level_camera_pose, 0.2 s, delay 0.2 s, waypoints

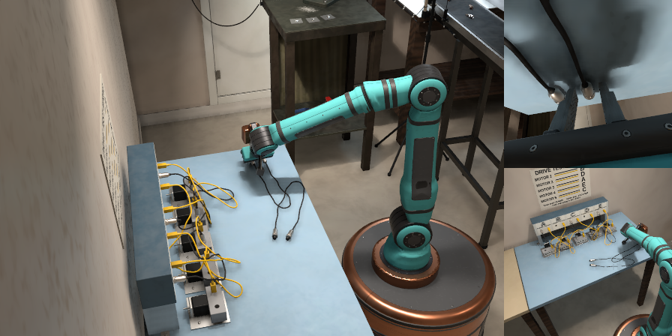R -49 1261 1766, -19 79 58, -95 0 -31, 32. Base. Camera 1283, -2 59 81, 100 4 0
R488815692481579558405500469032 B500500500

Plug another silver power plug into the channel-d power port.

R488817692481579558405500469000 B499500500
